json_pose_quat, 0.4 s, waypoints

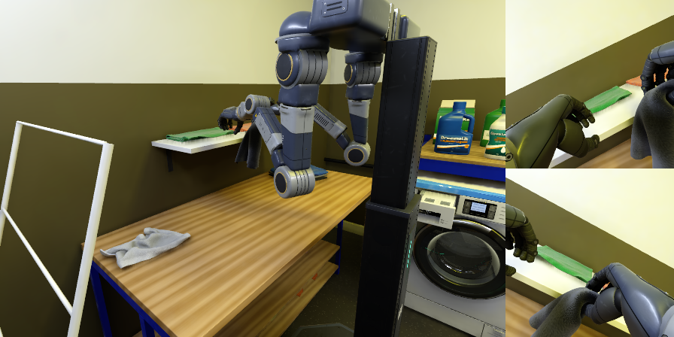R 504 -113 1207, 54 21 -81, 83 -3 55, 15, tips 15 30 125, 21 60 126, 4 61 126, -13 55 122, -28 56 109. L 504 40 1208, 52 -28 -81, -84 2 -55, 21, tips 15 -28 124, 21 -65 125, 4 -65 125, -12 -65 122, -28 -67 109. Base. Camera -287 820 1354, 63 -72 -28, -76 -65 -3
{"right": {"position": [0.504, -0.113, 1.207], "rotation": [0.128, 0.661, 0.685, 0.278], "gripper": 0.015, "thumb": [0.015, 0.030, 0.125], "index": [0.021, 0.060, 0.126], "middle": [0.004, 0.061, 0.126], "ring": [-0.013, 0.055, 0.122], "little": [-0.028, 0.056, 0.109]}, "left": {"position": [0.504, 0.040, 1.208], "rotation": [0.104, -0.635, 0.708, -0.292], "gripper": 0.021, "thumb": [0.015, -0.028, 0.124], "index": [0.021, -0.065, 0.125], "middle": [0.004, -0.065, 0.125], "ring": [-0.012, -0.065, 0.122], "little": [-0.028, -0.067, 0.109]}, "base": [0.000, 0.000, 0.000]}

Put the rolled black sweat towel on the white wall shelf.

{"right": {"position": [0.503, -0.113, 1.207], "rotation": [0.126, 0.660, 0.687, 0.277], "gripper": 0.000, "thumb": [0.015, 0.034, 0.124], "index": [0.021, 0.056, 0.124], "middle": [0.004, 0.060, 0.125], "little": [-0.028, 0.057, 0.109]}, "left": {"position": [0.500, 0.041, 1.205], "rotation": [0.085, -0.637, 0.704, -0.302], "gripper": 0.036, "thumb": [0.015, -0.019, 0.124], "index": [0.021, -0.075, 0.125], "middle": [0.004, -0.075, 0.125], "ring": [-0.012, -0.075, 0.122], "little": [-0.027, -0.077, 0.109]}}
